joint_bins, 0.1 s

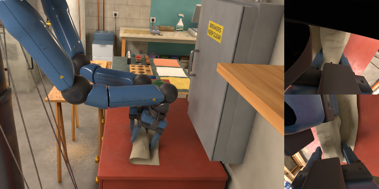R joints -9 24 69 3 -112 -80, 496 -134 959, -35 0 -94, 94 0 -35, 70. L joints -31 19 74 0 -94 -59, 488 -26 938, 0 0 -100, -100 0 0, 50. Torso joints 844. Base. Camera 417 -979 1530, 7 91 -40, 100 -5 6

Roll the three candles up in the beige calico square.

127 122 138 126 133 128 208 128 128 128 128 128 128 127 128 128 128 128
